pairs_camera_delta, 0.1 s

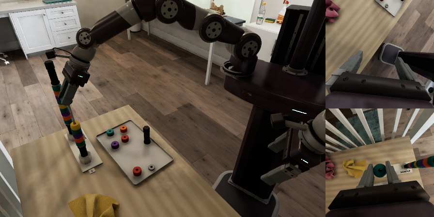R -343 -35 758, -46 86 23, -56 -48 67, 35. L 277 136 547, -28 57 77, 47 -62 63, 94. Base. Camera 763, 0 -80 -60

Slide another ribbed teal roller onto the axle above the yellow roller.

R: position x=+0 y=+3 z=+2 rotation rx=-0.1 ry=+0.0 rz=+0.1 grip=-35 | L: position x=+0 y=+0 z=+0 | base forward=+0 left=+0 turn_left=+0.0
